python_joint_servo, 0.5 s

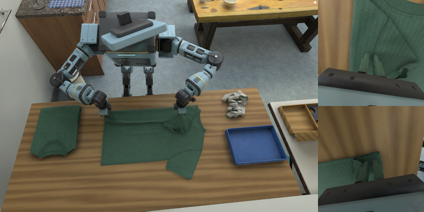R joints 100 38 -77 110 76 -96 -26, 471 -156 28, 0 1 -100, -99 -10 0, 14. L joints 124 66 -106 114 87 -79 -37, 455 344 33, -1 0 -100, 99 10 -1, 14. Torso joints 370. Base. Camera 1046 200 1172, -49 0 -87, -1 100 1
right.servo_j([1.740, 0.663, -1.336, 1.922, 1.321, -1.671, -0.462])
right.gripper.move(0.014)
left.servo_j([2.165, 1.154, -1.846, 1.985, 1.518, -1.379, -0.639])
left.gripper.move(0.014)
torso.move(0.370)
base.move(0.000, 0.000, 0.000)

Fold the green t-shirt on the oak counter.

right.servo_j([1.738, 0.658, -1.339, 1.890, 1.317, -1.662, -0.488])
left.servo_j([2.128, 1.020, -1.810, 1.769, 1.553, -1.375, -0.722])
torso.move(0.372)
